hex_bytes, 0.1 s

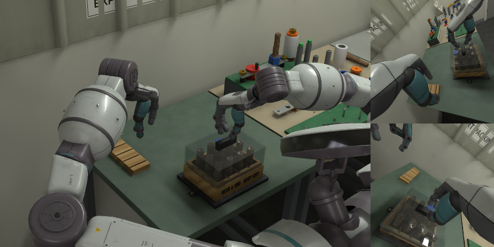R 166 933 1392, -4 100 3, -64 -5 76, 19, tips 21 39 153, 33 78 155, 9 78 155. L -88 872 1317, 0 100 0, -37 0 -93, 33, tips 21 -21 153, 22 -95 154, 9 -54 92. Base. Camera 1126, 2 55 84, 100 -3 0

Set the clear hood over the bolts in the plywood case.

7777DA727800800800AEB8007D880080782C800800832800800800800800800800B86800800800800800800800800800800800800
